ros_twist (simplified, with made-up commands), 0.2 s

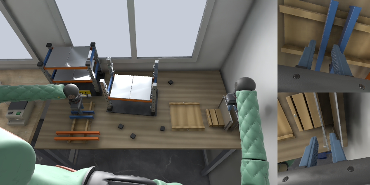R 651 -732 190, 1 -9 -100, 10 -99 9, 24. L 630 200 62, 0 0 -100, -100 -9 0, 32. Base. Camera 51 -285 1107, 58 9 -81, 11 -99 -3

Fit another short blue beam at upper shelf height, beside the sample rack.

right_twist: {linear: {x: 0.000, y: 0.000, z: 0.000}, angular: {x: 0.00, y: 0.00, z: 0.00}}
right_gripper: {position: 0.024}
left_twist: {linear: {x: 0.002, y: -0.004, z: -0.062}, angular: {x: 0.00, y: 0.00, z: 0.00}}
left_gripper: {position: 0.032}
cmd_vel: {linear: {x: 0.000, y: 0.000}, angular: {z: 0.00}}
